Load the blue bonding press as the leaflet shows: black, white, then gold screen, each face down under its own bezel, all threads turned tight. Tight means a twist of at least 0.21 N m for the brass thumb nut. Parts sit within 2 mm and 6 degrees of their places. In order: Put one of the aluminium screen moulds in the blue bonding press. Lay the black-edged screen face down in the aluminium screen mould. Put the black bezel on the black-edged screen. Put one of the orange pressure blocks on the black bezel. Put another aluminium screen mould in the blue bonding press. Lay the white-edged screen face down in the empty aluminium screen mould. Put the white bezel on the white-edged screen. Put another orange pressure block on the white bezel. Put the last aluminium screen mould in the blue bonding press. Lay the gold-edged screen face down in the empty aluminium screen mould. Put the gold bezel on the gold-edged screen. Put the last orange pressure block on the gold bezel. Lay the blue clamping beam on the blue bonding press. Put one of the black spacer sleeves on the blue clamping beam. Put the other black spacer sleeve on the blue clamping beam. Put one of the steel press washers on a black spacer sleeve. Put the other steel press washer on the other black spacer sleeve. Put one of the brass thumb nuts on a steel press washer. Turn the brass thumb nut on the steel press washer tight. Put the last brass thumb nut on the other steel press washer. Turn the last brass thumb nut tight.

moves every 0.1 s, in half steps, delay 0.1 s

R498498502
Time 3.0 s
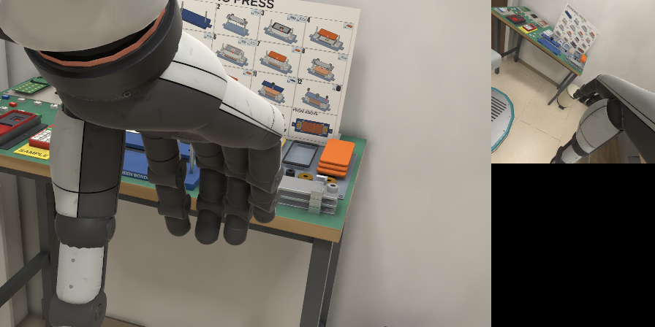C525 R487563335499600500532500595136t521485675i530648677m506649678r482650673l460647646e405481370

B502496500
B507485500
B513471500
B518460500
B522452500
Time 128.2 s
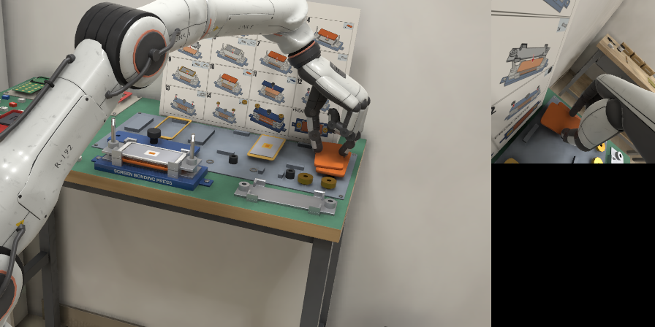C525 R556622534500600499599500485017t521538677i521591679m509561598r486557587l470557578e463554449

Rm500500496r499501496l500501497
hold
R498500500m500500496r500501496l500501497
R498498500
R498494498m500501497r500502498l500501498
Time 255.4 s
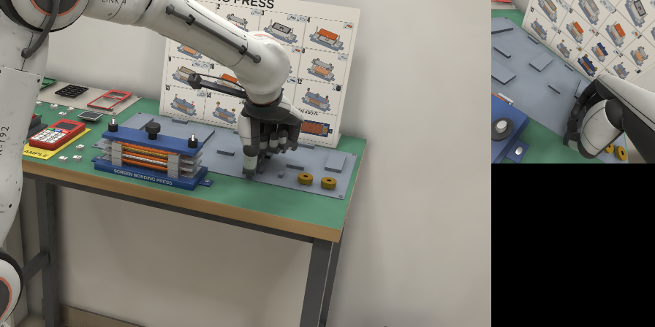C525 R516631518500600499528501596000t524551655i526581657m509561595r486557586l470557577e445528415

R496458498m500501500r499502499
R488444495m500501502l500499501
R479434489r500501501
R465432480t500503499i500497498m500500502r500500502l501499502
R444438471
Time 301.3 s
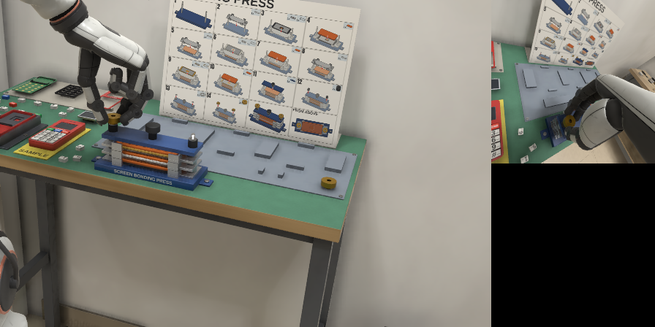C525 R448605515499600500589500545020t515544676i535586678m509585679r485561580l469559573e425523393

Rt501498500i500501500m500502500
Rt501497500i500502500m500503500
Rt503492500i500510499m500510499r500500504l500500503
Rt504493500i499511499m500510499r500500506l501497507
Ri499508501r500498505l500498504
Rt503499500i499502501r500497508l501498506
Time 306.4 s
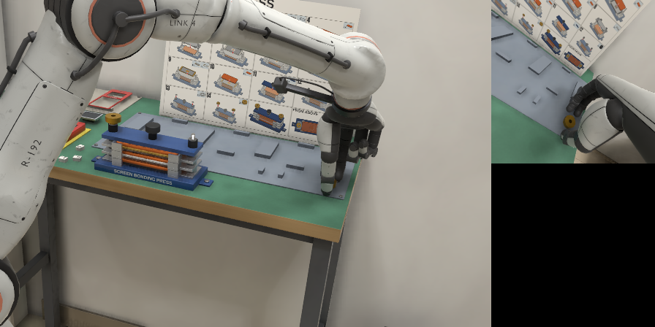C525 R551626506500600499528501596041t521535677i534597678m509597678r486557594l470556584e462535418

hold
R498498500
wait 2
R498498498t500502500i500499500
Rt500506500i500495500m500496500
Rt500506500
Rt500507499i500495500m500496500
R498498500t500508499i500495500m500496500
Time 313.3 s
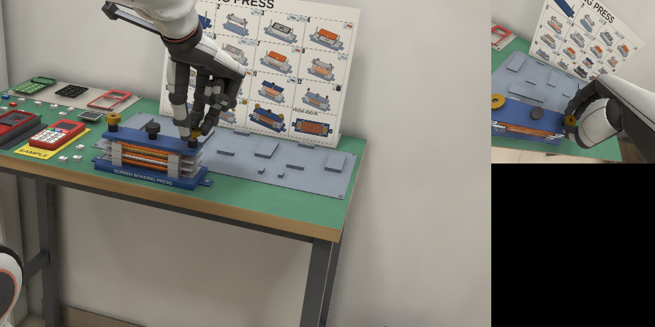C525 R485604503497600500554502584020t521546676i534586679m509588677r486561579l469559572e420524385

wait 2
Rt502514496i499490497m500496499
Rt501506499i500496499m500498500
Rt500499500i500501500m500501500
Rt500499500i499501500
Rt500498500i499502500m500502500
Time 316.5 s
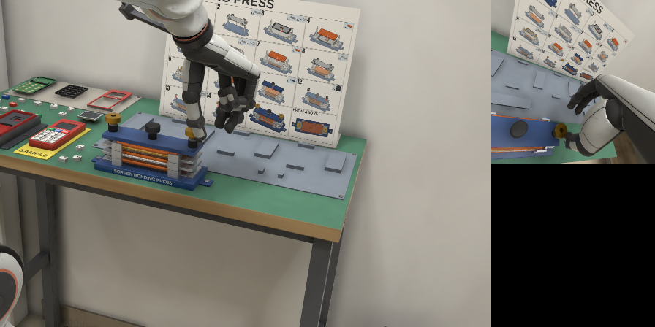C525 R492605507500600499565501576055t511530675i533606678m509606678r486557594l470556584e423523391

R474500535t509496501
R498500542t511501501
R520500539t509507501
R537500520t505510500
R544498500t500512500
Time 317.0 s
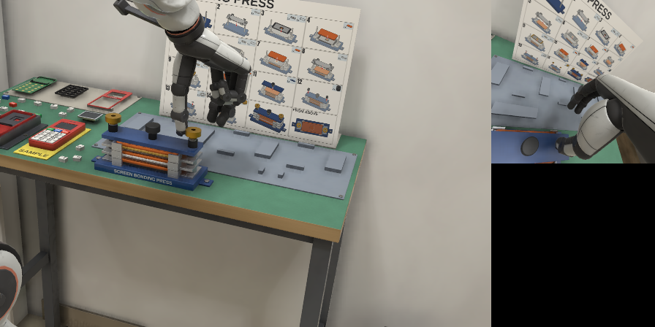C525 R489605515499600498565502576068t525517677i533606678m509606678r486557594l470556584e426523396

R539498476t495510499
R528500459t492507500
R504500452t489499500
R480502457t488492501
R461504474t490486502
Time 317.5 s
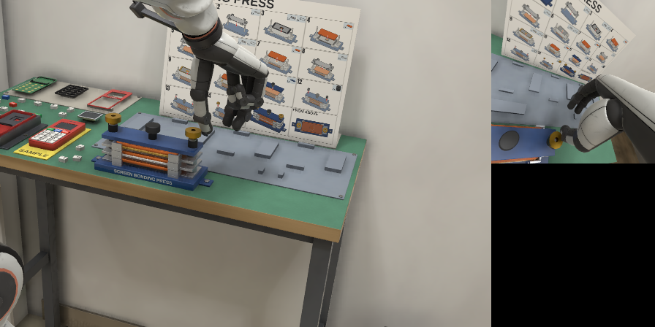C525 R496605509500600499565501576043t524542675i533606678m509606678r486557594l470556584e425523395

R451504490t496481502
R462504500t503482502
Rt508489501
Rt508496501
Rt505503500
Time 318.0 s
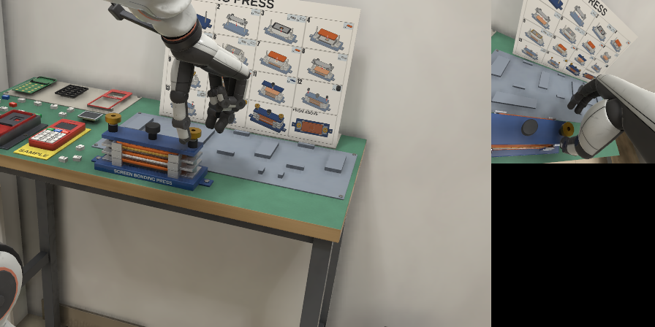C525 R489605508500600499565501576064t517521677i533606678m509606678r486557594l470556584e422523389

R500498500t503506500
R495498516
R490500535t500504500
R502500542500500498500t502507500
R522500539t502509499
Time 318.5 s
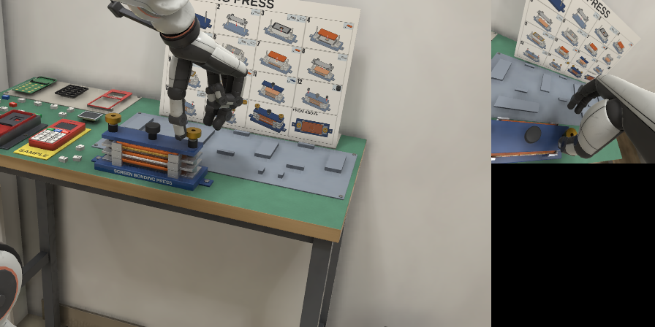C525 R487605512500600499565501576065t521520677i533606678m509606678r486557594l470556584e424523392

R537498520t499512499
R546498500t496511499
R539498476t493506499
R524502459t493500499
R500502454t494496500
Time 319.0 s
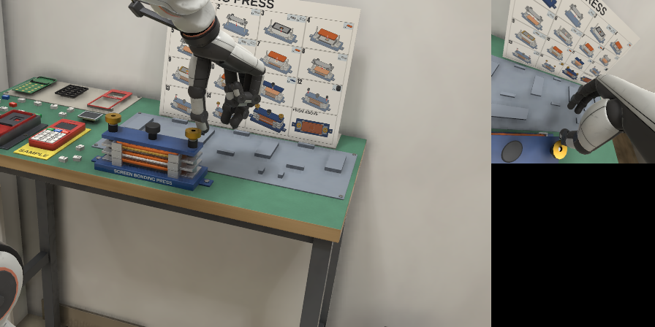C525 R496605514500600498565501576049t523536676i533606678m509606678r486557594l470556584e427523398

R480502459t496493501
R463502476t498490502
R456502494t501488502
R466500504t506489502
Rt510494501
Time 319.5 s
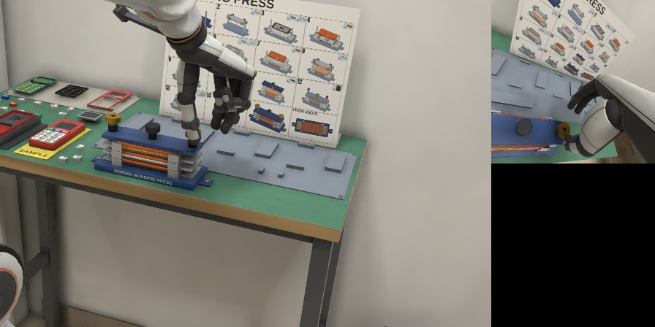C525 R490605507501600499564500577060t513525676i533606678m509606678r486557594l470556584e423523390

Rt509499500
R498500500t507502500
R498500502t505504500
R493498514t503505500
R490498531t501505499
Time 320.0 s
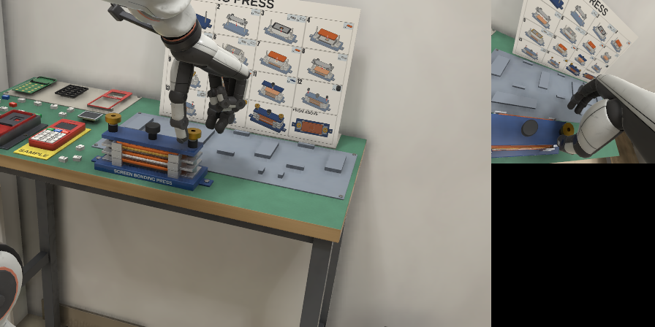C525 R489606508500600499565501576063t524522677i533606678m509606678r486557594l470556584e423523390

R500500538t500506499
R516500537t499507499
R531500522t498508499
R540498506t497507499
R539498486t495506500
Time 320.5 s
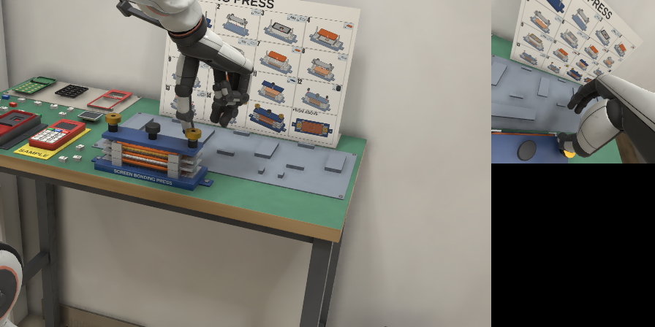C525 R492606516500600498565501576057t527528676i533606678m509606678r486557594l470556584e427523397

R532500468t493502500
R514502457t493498501
R498502454t494494501
R494502460t496490501
R498502470t499489501
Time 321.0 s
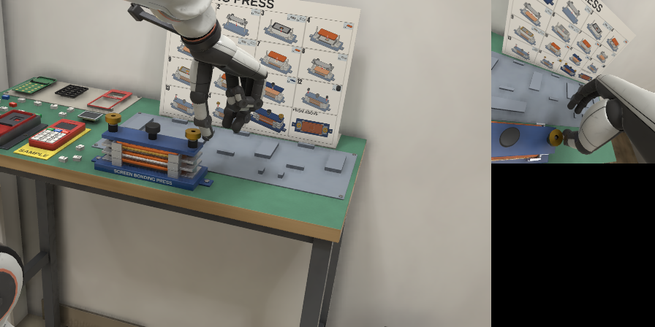C525 R496605508500600499565500576050t518535676i533606678m509606678r486557594l470556584e425523394

R489500477t501492501
R473498483t503498500
R458500494t503501500
R456500508
R470500508t501501500
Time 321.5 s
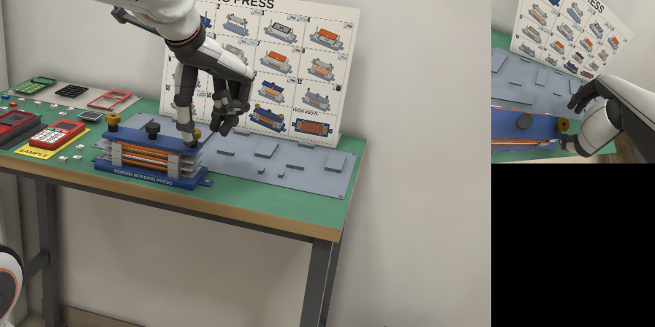C525 R490606505501600499565500576059t520526677i533606678m509606678r486557594l470556584e421523388

hold
hold
hold
R496498492t500505500i500494500m500496500
R489498487500496500500t500511500i500489500m500490500
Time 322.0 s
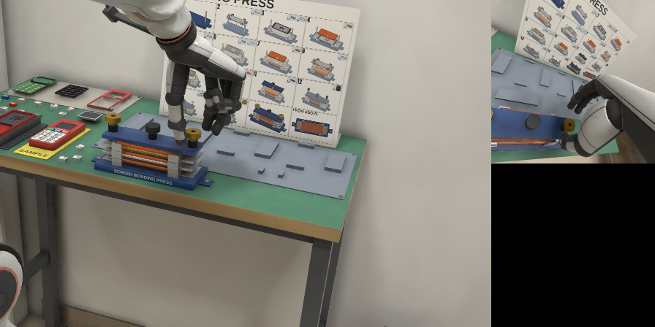C525 R487606505501600499565501576058t521527677i533606678m509606678r486557594l470556584e421523387

R491498488500480500500t500512500i500488500m500489501
R496500496500464502500t500504500i500494500m500496500
R500500500500456502500t500503500i500497500m500496500
R502500500500452502500t500502499i500497499r500500499
R502498498500452502500t501509498i500495499m499495499r500500497l500500497
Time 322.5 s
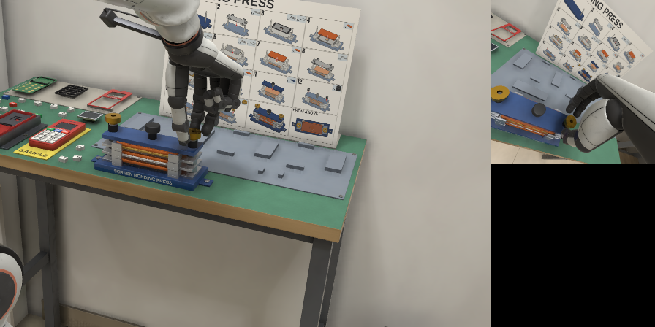C525 R485606504501600498541501591036t521538677i533594678m509595678r486557594l470556584e420524386

R502498500500452500500t500501500i500499500m500499500r499500500l500499500
R502498500500450502500t501505499i500498499m500497499r500500499l500500499
R502500500500446502500t500497501i500503500m500501500r500500502l500500502
R502500500502442502500t500498501
R502498500500438502500t499497501
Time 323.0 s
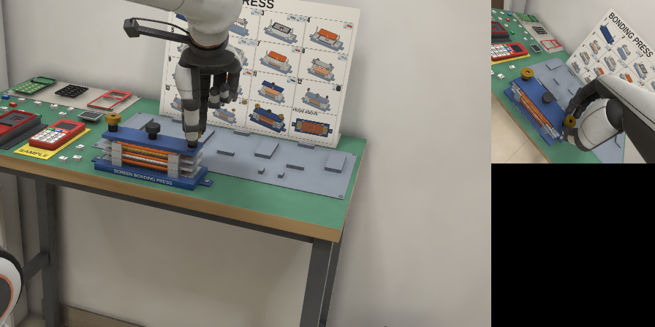C525 R486606504502600498494502600029t522541676i533592677m509592677r486557593l470555584e424523393

R502500500498430504500m500500501
R500500500498422504500
R500500500498416504500
R502500500498412502500
R502502500496410502500
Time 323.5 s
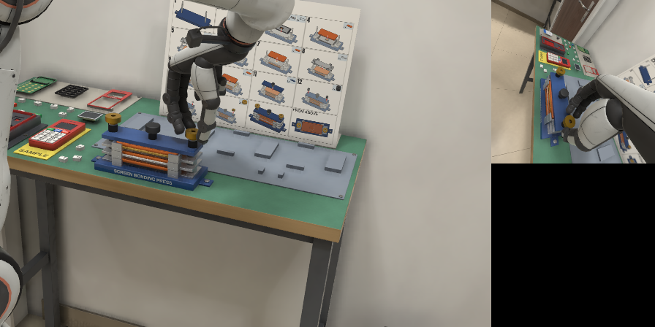C525 R486605504502600500430501571032t521539677i533593678m509593678r486557594l469555585e438525408

R500502500496412504500
R500500500496426504500
R500500500494460502500
hold
hold
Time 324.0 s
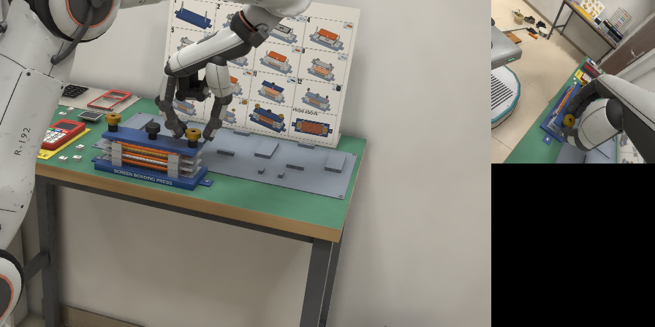C525 R486605504501600500402501519032t521539677i533593678m509593678r486557594l469555585e451533424

hold
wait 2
R498498498
R498498496
hold
hold
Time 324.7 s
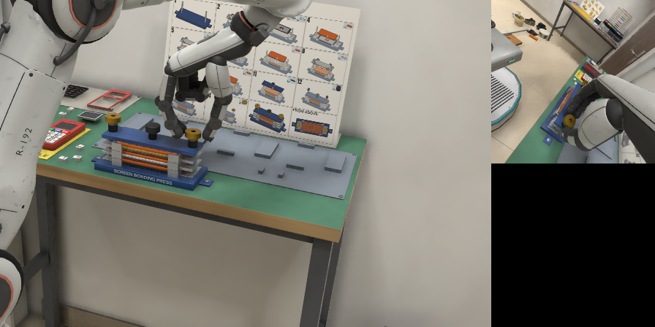C525 R486606504500600498402501519032t521539677i533593678m509593678r486557594l469555585e452533425

hold
Rt500505500i500497501m500495500
Rt500506500m500494500
Ri500495500m500494500
Rt500500499i500493500m500494500
Rt500499500m500494500
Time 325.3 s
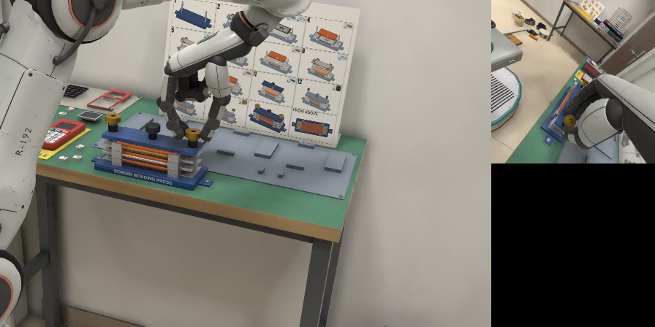C525 R486606504501600498402501519024t521543677i533590678m509587678r486557594l469555585e452533425

Rt500503499i500498499m500498499
Rt501515497i499495498m500495497r500500497l501500498
Rt502525493i498491497m499491495r500500496l501501496
R500498498500514500500t503529491i498488496m499487494r500500496
R498498498502546500500t503527491r500500496l501501496
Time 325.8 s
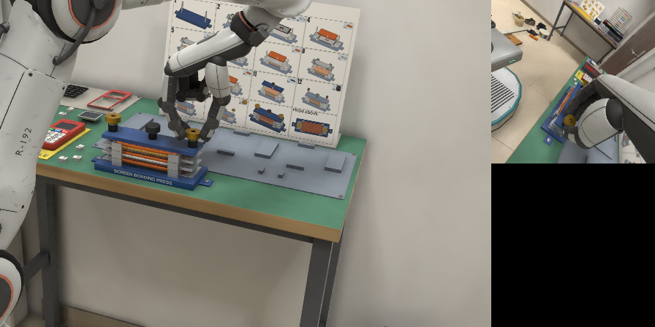C525 R486606504501600498402501519020t521545677i534587678m509585678r486557591l470556583e452533425

R498498498502574500500t502525492i498488496r500500496l501501496
R498498498502590498500t503527491i498487496m500487495r500501496
R498498498504592498500r500501496l500501497
R498498498506590498500r500501496l500501497
R498498498504584498500t503528490m499487494r500501496l500501497
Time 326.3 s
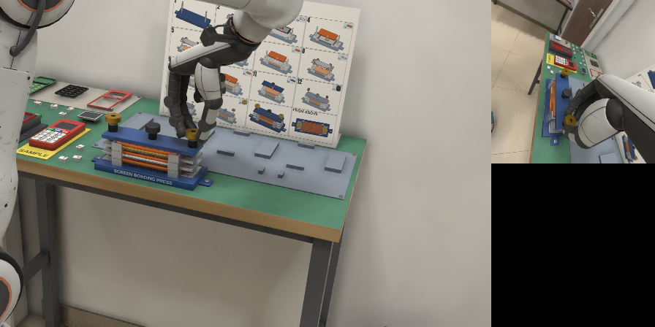C525 R486606504500600497434502575018t521545677i534585678m509584678r486558585l470557577e440526410

R498498498504576498500r499501496l500501497
R496498498504568496500
R496498498504562496500r499502498l500501498
R498498500504558498500
R498498500502554498500
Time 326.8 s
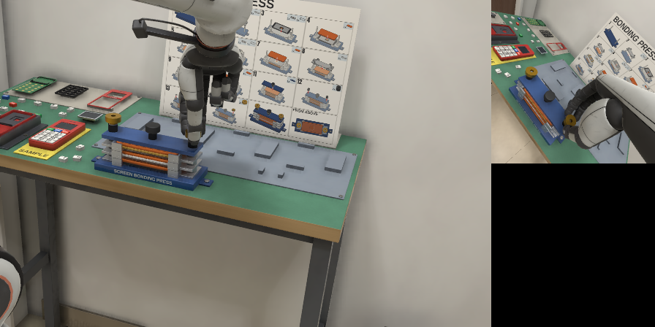C525 R486606503499600498498502600018t520546676i534585678m509584678r486559580l469559573e425523394

R498498500500550498500
R498498500500548498500
R498498500500546496500
R498498500500546496500
R498498500500548498500
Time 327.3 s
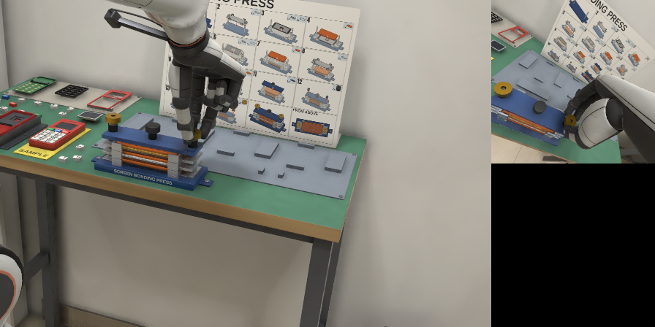C525 R486606503499600498543502590018t520546676i534585678m509585678r485560580l469560572e420523387

R498498500500548498500t506527491r500501499
R498498500500548498500
R498498500500552498500
R500498500500560498500
R500498500500566500500
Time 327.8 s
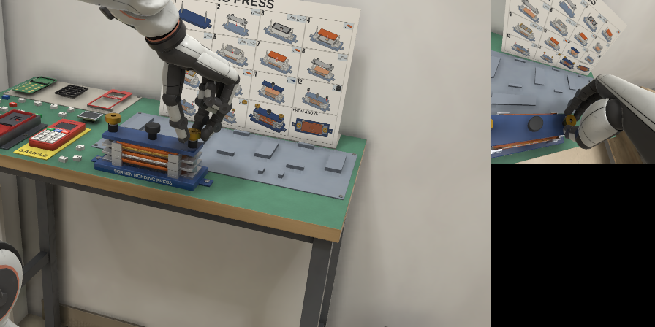C525 R485606504500600499579501562018t519546676i534585678m509585678r486561579l469560572e421523386

R500498500498578500500
R500500500496590500500t507527491i497487495
R500498500498568498500
R500498500498530498500
Rt510527491
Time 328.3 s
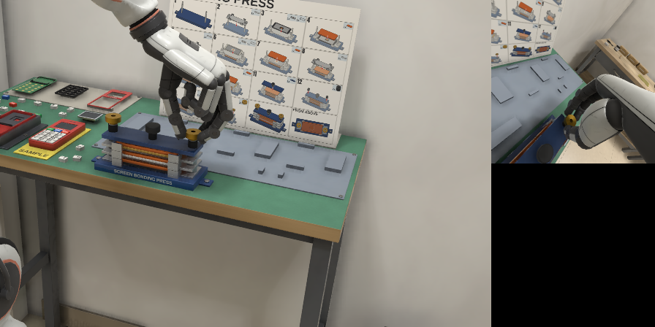C525 R485606504501600500600499499018t518546676i535585678m509585678r486561579l469560572e426523400

R500498498
R500498498498504500500
R500498498500532502500
R500498498500570502500
R500498498498572500500t511527491i496486495
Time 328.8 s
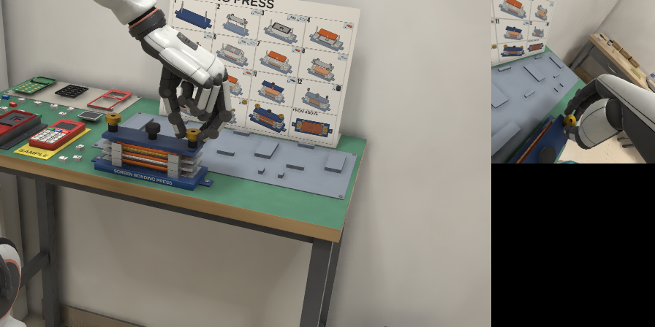C525 R485606504501600499600499493018t519546676i535586678m509585678r486561579l469560572e427524404

R500500500498538500500
hold
R500498498
R500498498500502500500
Rt513528491
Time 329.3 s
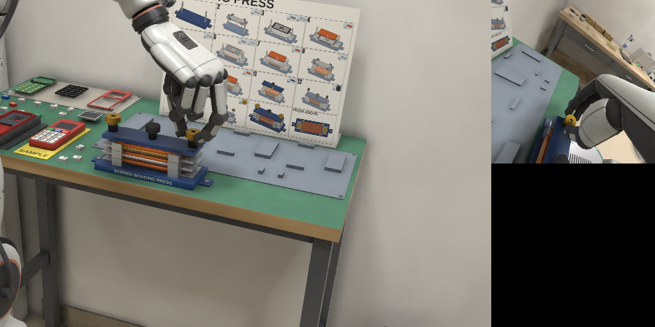C525 R486606504500600499590499457018t518546676i534586678m509585678r486561579l469560572e430526414

hold
R500498498500526500500
R500498498500568500500
R500500500500576500500t514528490m499485493
R500500502498544500500
hold
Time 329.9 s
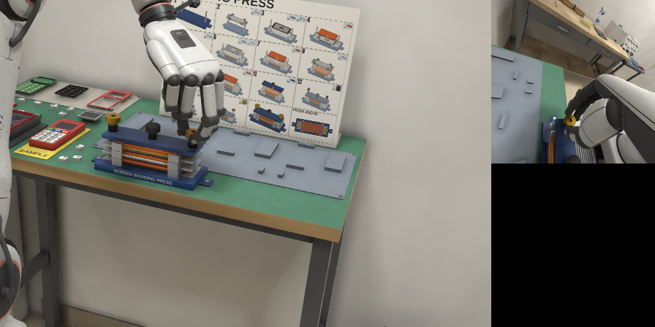C525 R485606504501600499567499426018t517546676i534586678m509585678r486561579l469560572e432529424

Rt516528490
hold
R502498500502520500500
R502498498502556500500
R502498500500564500500t517528491i497484495
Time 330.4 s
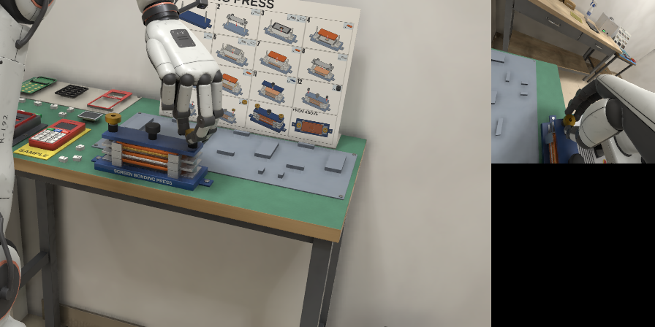C525 R485606504501600499562499421018t517547676i534586678m508585678r486561579l469560572e434530428

R504500502500538502500t518528490i497483494m500491496
R504500500500514502500
hold
hold
Rt511515496i497490497m500494498
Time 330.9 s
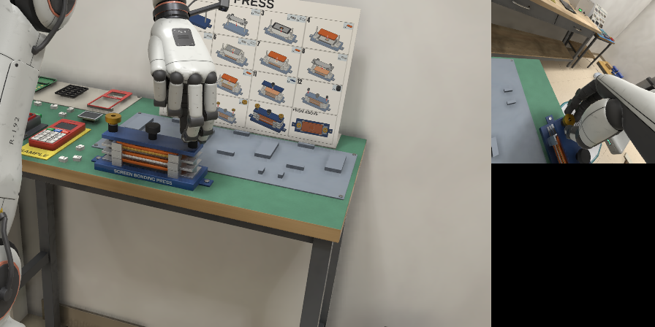C525 R485606504500600499536499407016t517547676i535587678m509582677r486561579l469560572e437534435

Rt501501500i500499500m500499500
Rt500499500i500501500m500501500
R504500500t501499500i500502500m500501500
Rt502498500i500502500m500502500
Rt502498500i500503500m500502500
Rt503495500i499506500m500508500r500498503l500499502
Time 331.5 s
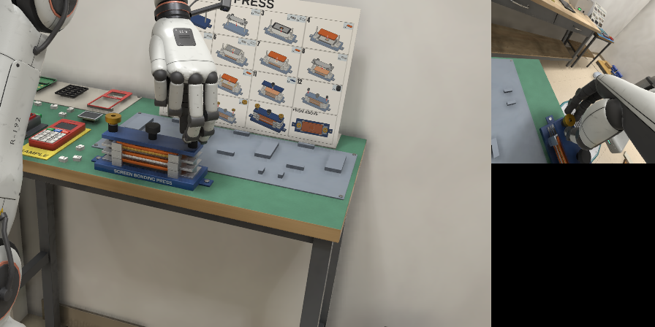C525 R485606504500600499535499406021t516544676i535589678m508585677r486561579l469560572e438534435

Rt504496500i499504500m500509500r500497508l501497508
Ri499502500m501509500r500497507l501498505
R500498498t502500500m501502500r500499509l502497505
Ri499499500r500500506l501498504
R502496496r500501505l501498504
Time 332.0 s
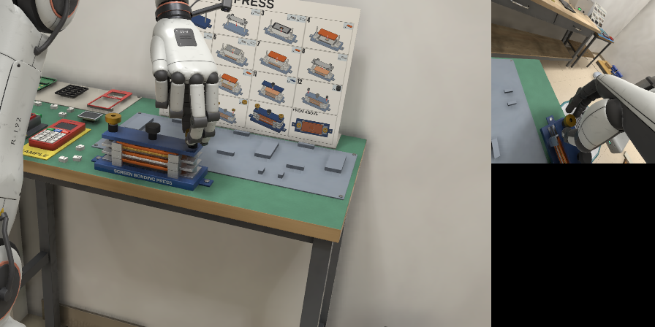C525 R485606504500600499535499406034t520540676i534594678m509595677r486557588l470556578e438534435

R502496494502482502500r500500503
R502498494502444502500l500500502
R500498496502414500500
R498496498502404500500l500501502
R498496498502402500500
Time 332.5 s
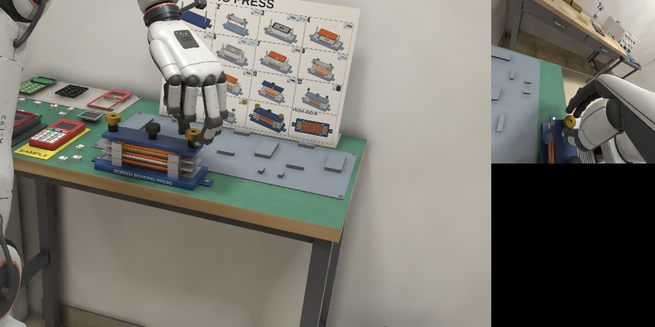C525 R486606503499600499567500425032t521540676i533593678m509593677r486557593l470555583e433529426

R500496498504402498500
R498496498504422498500
R498496496504462498500
hold
hold
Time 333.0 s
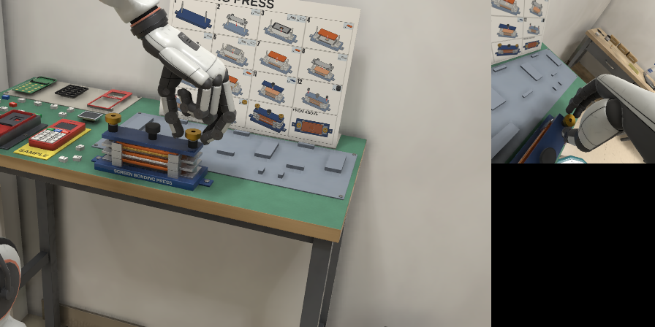C525 R486606503499600499599501489032t521540676i533593678m509593677r486557594l470555585e427524404

R500498498502500500500
hold
R500498498500500500500t501504501i500494500m500496501
hold
Rt500504500i500494499m500495500
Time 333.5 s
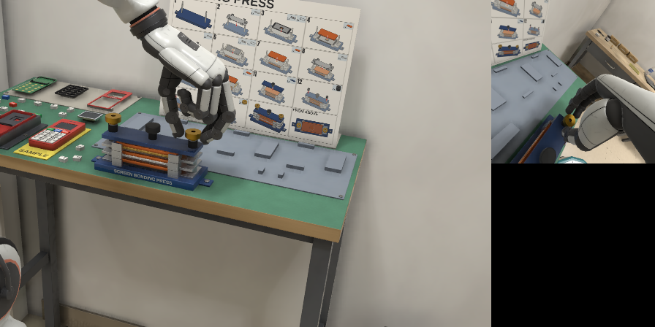C525 R485605503499600499599501489027t521542677i534590678m509591678r486557594l470555585e427524403

Rt500501500i500498500m500494500
Rm500494500
Rm500498500
Rt501511497i499494498m499497498r500500499l501500499
Rt502521494i498490497m499492496r500500496l501500496
Rt502521494i498490497
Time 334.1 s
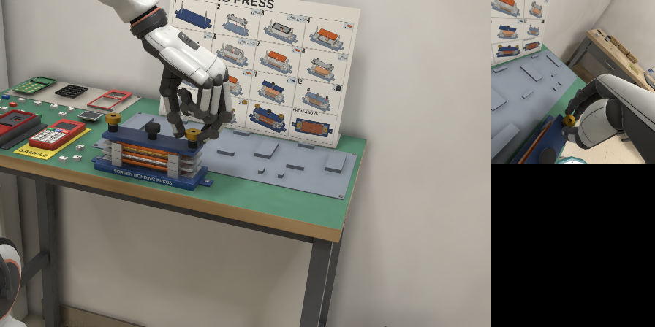C525 R486605503499600499599501489022t521543677i534587679m509586678r486557593l470555584e427524403

Rt502520494i499489496m500491496r500500496l501501496
R502498500500518500500r500500496l501501496
R502498500500558500500r500500496
R500498500498576500500t503521494m499491496r500501496l500501497
R500498500498548500500t506524493i497489497m499490496r500501496l500501497
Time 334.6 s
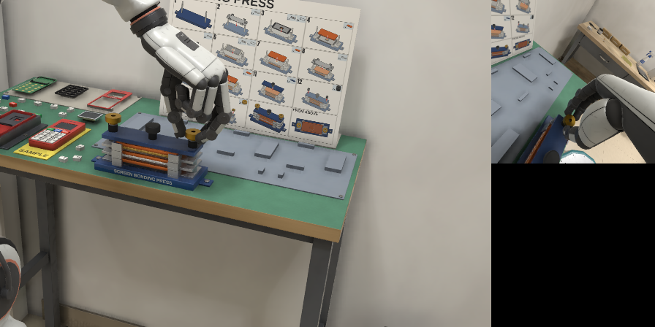C525 R485605503499600500595501470020t519545676i535585678m509586678r486557587l470557578e428524409

Rt509526492i497488496m499488495r500501496l500501497
Rt510527491i496487496m499487494r499501496l500501497
R502498496500502500500t511527491
Rr499502498l500501498
Rt512527491m500488495l500501499
